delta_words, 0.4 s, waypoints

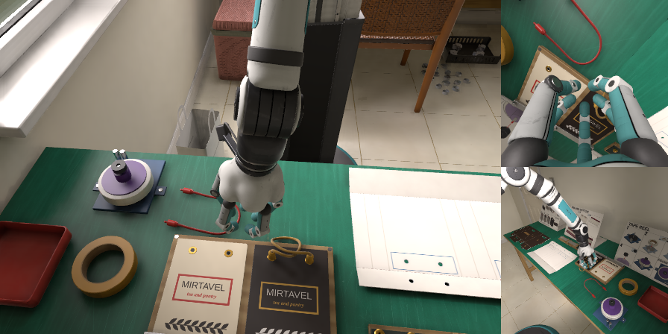R -30 522 339, -17 99 2, 89 16 -42, 30, tips 0 -23 147, 22 -7 147, 14 18 147, -13 19 147, -22 -7 147. Base. Camera 615, -3 76 65, 100 3 0

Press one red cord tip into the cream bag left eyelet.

R left 30 down 1 away 12 tipaway 5 ccw 26 tipright 1 open 1t500500500i500500500m500500500r499500500l500500500 B500500500
